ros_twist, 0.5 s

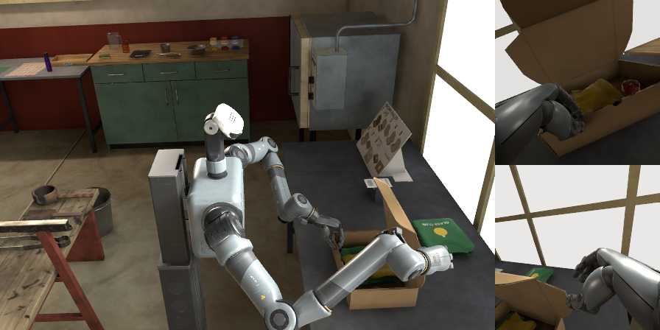R 673 -262 309, 10 71 -70, 99 0 15, 34, tips 17 21 123, 26 72 125, 6 72 124, -15 72 121. L 477 81 78, 25 -30 -92, -97 -7 -23, 0, tips 17 -37 124, 24 -53 124, 6 -52 125, -13 -52 121. Base. Camera 191 -1305 1210, -3 87 -48, 100 1 -4

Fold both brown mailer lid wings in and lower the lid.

right_twist: {linear: {x: 0.000, y: 0.000, z: 0.000}, angular: {x: 0.00, y: 0.00, z: 0.00}}
right_gripper: {position: 0.035}
right_thumb: {thumb_x: 0.000, thumb_y: 0.000, thumb_z: 0.000}
right_index: {index_x: 0.000, index_y: 0.000, index_z: 0.000}
right_middle: {middle_x: 0.000, middle_y: 0.000, middle_z: 0.000}
right_ring: {ring_x: 0.000, ring_y: 0.000, ring_z: 0.000}
left_twist: {linear: {x: 0.000, y: 0.000, z: 0.000}, angular: {x: 0.00, y: 0.00, z: 0.00}}
left_gripper: {position: 0.022}
left_thumb: {thumb_x: -0.002, thumb_y: 0.031, thumb_z: 0.002}
left_index: {index_x: 0.002, index_y: -0.031, index_z: 0.002}
left_middle: {middle_x: 0.000, middle_y: -0.035, middle_z: 0.001}
left_ring: {ring_x: -0.002, ring_y: -0.034, ring_z: 0.001}
cmd_vel: {linear: {x: 0.000, y: 0.000}, angular: {z: 0.000}}
